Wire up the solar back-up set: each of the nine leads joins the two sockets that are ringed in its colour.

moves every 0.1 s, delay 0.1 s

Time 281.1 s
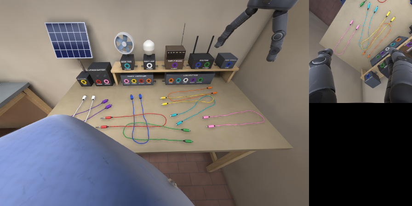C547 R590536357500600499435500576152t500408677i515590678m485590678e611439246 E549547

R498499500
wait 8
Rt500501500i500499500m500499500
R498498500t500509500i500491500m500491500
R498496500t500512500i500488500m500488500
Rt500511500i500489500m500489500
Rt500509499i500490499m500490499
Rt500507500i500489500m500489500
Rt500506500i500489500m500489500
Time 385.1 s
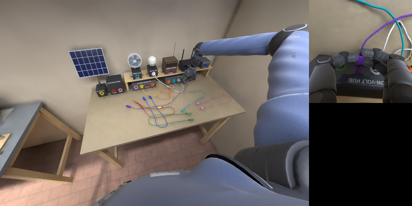C549 R585666466494598517406500466008t500484659i515511659m485516660e639536364 E485549

R498498505
R498498505
R498498505
R497498505t500521485i500486492m500481490
R497498507t500524484i500484491m500479489
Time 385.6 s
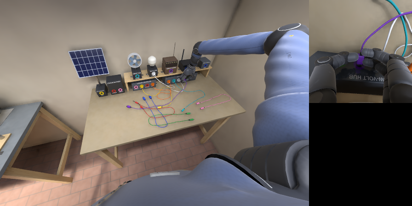C549 R584666470493598516406499465008t500484659i515511659m485517661e636536366 E485549

R497498508t500526481i500482489m500477487
R496498509t500527480i500481489m500476486
hold
hold
hold
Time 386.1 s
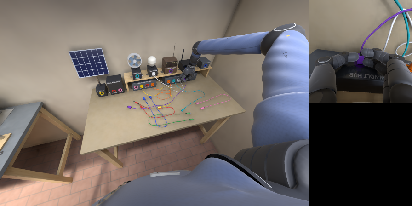C549 R584666472493598516406499465008t500484659i515511659m485517661e635537368 E485549

R498498504t500524482i500483490m500478487
R498498502t500511491i500495496m500490493
R499498501t500495497i500510500m500505498
R499498499t500486501i500517502m500511500
R499497498t500484502i500518503m500512501
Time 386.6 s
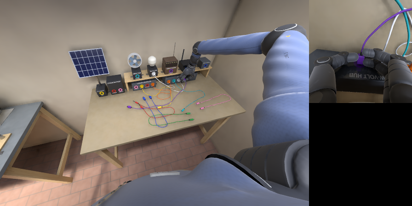C549 R584666472493598517406499465009t500483658i515513658m485517660e635537367 E485549

R500498496t500488501i500512502m500512501
Rt500496499i500504500m500508500
R500496496t500501499m500506500
R500488494i500499500
R502479489m500499500
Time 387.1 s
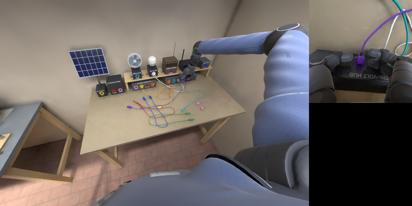C549 R584665471493598517406499465039t500469658i515529660m485531660e636537366 E485549

R506474477500499500500m500497500e518489486
R507474464500498500500m500496500e527487478
R503478453500496500500e531491474
R493483448499494500500e527495476
R474489452499493500500e514498487
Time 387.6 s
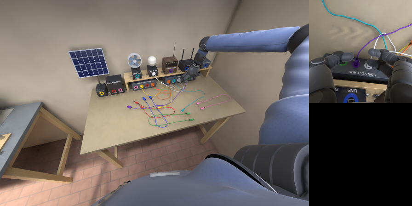C549 R586653453492598517408500461036t500470659i515528660m485529660e649530355 E485549

R456494460499491500500e500499500
R445497468499490500500e487496511
R442499473499490501500e481496516
R441499475499489501500
R442498475499488501500
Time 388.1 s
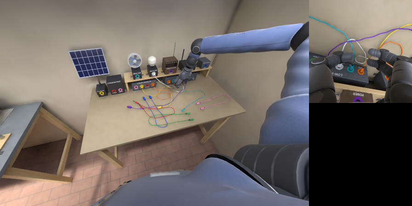C549 R564651436490598516415499448036t500470659i515528660m485528660e649528355 E485549

R442498474499487501500e473498520
R441499474499487501500e469495521
R442499475499488501500
R441499475499487501500
R441498475499487501500e464499521
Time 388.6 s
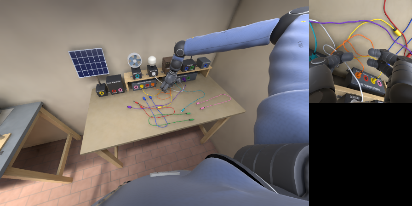C549 R529651421485598511431498428036t500470659i515528660m485528660e634525366 E485549

R441498475499487501500e460497521
R441499474499487501500e459498520
R442499474499488501500e458502519
R442498475500488501500e458501517
R442499475500488501500e455500516
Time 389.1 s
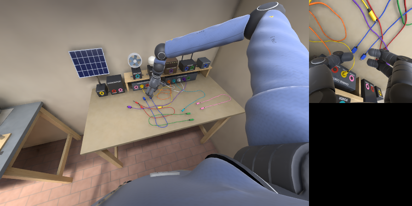C549 R498651408483598506450496413036t500470659i515528660m485528660e612523377 E485549

R441500475499489501500e451503516
R442501475499491500500e452504514
R445508476500491500500e451510513
R450515478500492501500e454513510
R459520482500494501500
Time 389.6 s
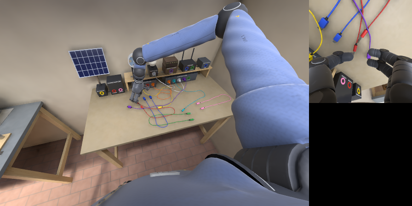C549 R470653396482598502466496406036t500470659i515528660m485528660e584524386 E485549

R470525486500496501500
R479523491500498501500
R486519493
R493509496
R498502498
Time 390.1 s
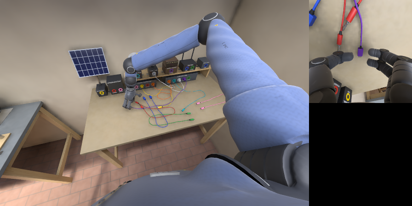C549 R454665389481598500473495404036t500470659i515528660m485528660e568532389 E485549

hold
hold
R499499499500499500500
hold
R499502499t500504500i500495500m500496500
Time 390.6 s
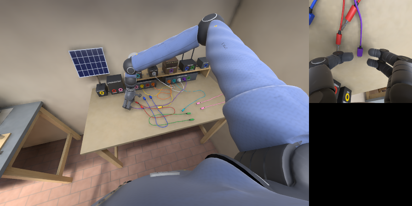C549 R454666389481598500473495404036t500470659i515528660m485528660e568533389 E485549

R499507499500499500500
R500511499500498500500i500495500m500496500
R500513499t500503500i500496500m500496501
R499512499500499500500m500496501e496507501
R499511499t500503500m500497500
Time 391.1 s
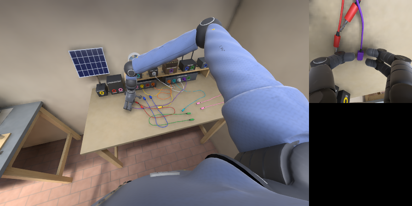C549 R454671389481598499475494403026t500475659i515523660m485524660e567536390 E485549

R500508499t500503498i500496498m500496498
R500506499t500502500i500499500m500499500
R500502499t500503498i500497499m500496499
Rt500500501i500501501m500501501
Ri500502502
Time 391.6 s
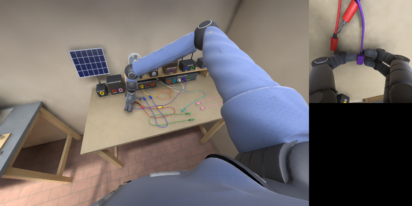C549 R454675389481598499476494403018t500478658i515519659m485519660e566539390 E485549

Ri500503502
hold
Rt500505500i500497502m500495500
hold
R499499499t500505500i500496501m500495500
Rt500499500i500496501m500500499
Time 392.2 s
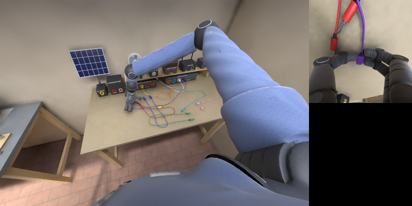C549 R454675389481598499476494403014t500482659i515517659m485518661e566539390 E485549

Ri500496501
Rt500504497i500498499m500495497
Rt500515491i500492495m500487494
Rt500523485i500484490m500480489
Rt500524483i500482489m500478488
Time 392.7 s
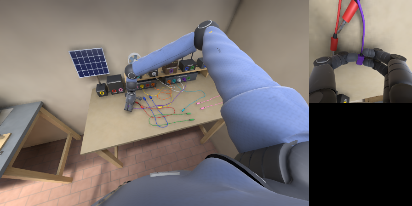C549 R454675390481598499476494403010t500483658i515513658m485517659e566539390 E485549

Rt500521486i500485492m500480490
Rt500519488i500488494m500482492
Rt500517490i500489495m500484493
hold
Rt500516491i500490495m500485493
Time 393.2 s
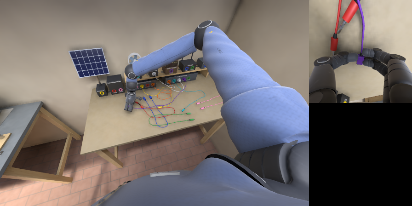C549 R454675389481598499476494403009t500483658i515512658m485517660e566539390 E485549

Rt500515491
Rm500486494
Rt500514492i500491496
hold
hold
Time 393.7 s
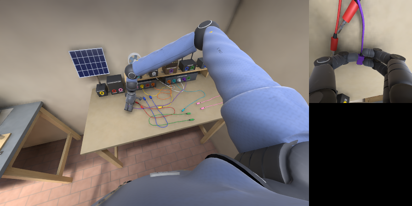C549 R454675389481598499476494403009t500483658i515513659m485516660e566539390 E485549

hold
R501492500t500515491i500490495m500485493
R503484501t500518489i500488493m500483492
R506474501500501500500i500487493
R508466501t500519488
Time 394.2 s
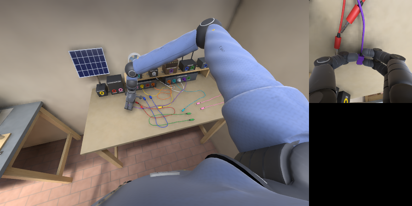C549 R455671390481598499476495403009t500483658i515512659m485516660e568537389 E485549

R512456503500504500500m500482491e518473495
R517449506500508500500t500520487i500486492m500481490e524469493
R528451509500510500500t500522485i500484491m500479489e534471490
R540457515500512500500t500525483i500482490m500477488
R550469518500514500500t500526482i500481489m500476487
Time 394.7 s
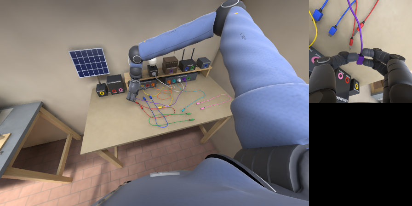C549 R467647394480598503463495407008t500483659i515512658m485516660e581521386 E485549

R554481520501515499500e552493486
R558490522501516499500t500526481m500476486e549498485
R558493522501517499500e551500483
R559494522501518499500t500523484i500483491m500478488e548503482
R558495521501517499500t500520486i500486492m500480490e545504481
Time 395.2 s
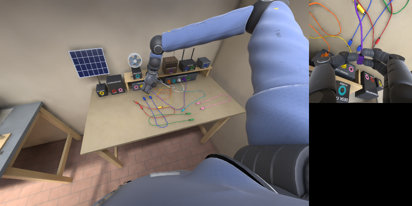C549 R497639407482598510437496422008t500484659i515512659m485516660e609517377 E485549

R558495521501517499500e545503479
R559494522501517499500e542503478
R559494521501516499500t500520488i500487493m500482491e539505478
R558494522501516499500t500522485i500485491m500480489e537507478
R556494524502514499500t500521486i500486492m500481490e532505479
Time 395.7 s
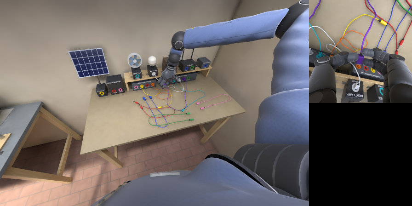C549 R529637419486598516416497446008t500483659i515512659m485516661e633519365 E485549

R554495528501513498500
R540496536501511498500
R523498545501509499500t500523484i500484490m500479488
R505500546501505499500t500525482i500482489m500477487e480501515
R493500542t500526481i500481488m500476486e473499519
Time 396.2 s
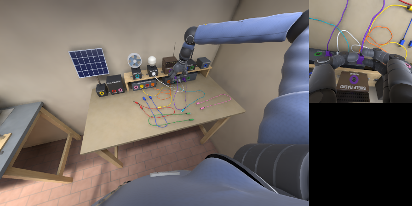C549 R551636440491598519407499465008t500483659i515512659m485516661e642521359 E485549

R488498533e476501517
R490498523e481501513
R495498511e490502507
R498498502t500525482i500482489m500476487
Rt500522485i500485491m500479489
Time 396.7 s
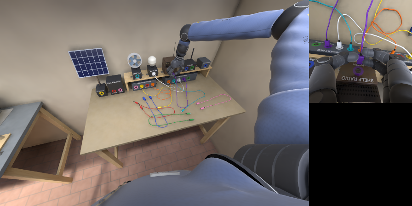C549 R548636453492598519406499465008t500484659i515512659m485516661e633520366 E485549

Rt500519488i500487493m500481491
R498498499t500520487
hold
R498498501501501499500
R497497505504502499500
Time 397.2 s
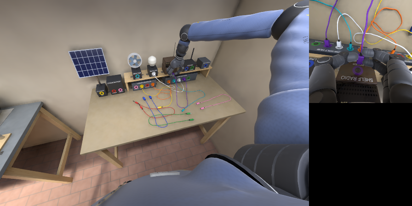C549 R548636453492598520406500465008t500483659i515512659m485516661e632520366 E485549

R495497508504501499500
R496497510
R496498509
R497498506
R498498505
